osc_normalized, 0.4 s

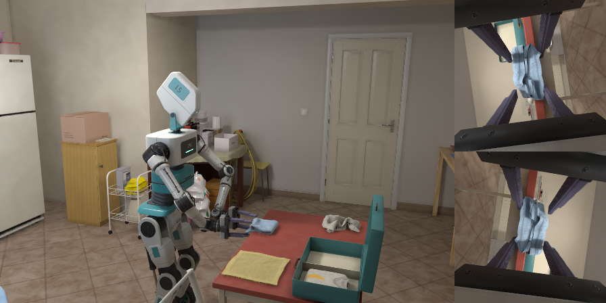R 533 -47 7, 99 17 0, 0 0 100, 70. L 535 52 7, 98 -18 0, 0 0 -100, 70. Base. Camera 1135 -2086 895, -33 92 -21, 94 34 0

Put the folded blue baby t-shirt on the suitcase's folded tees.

[-0.071, 0.002, 0.001, 0.000, 0.000, 0.000, 0.33, -0.071, 0.001, 0.000, 0.000, 0.000, 0.000, 0.32, 0.000, 0.000, 0.000]
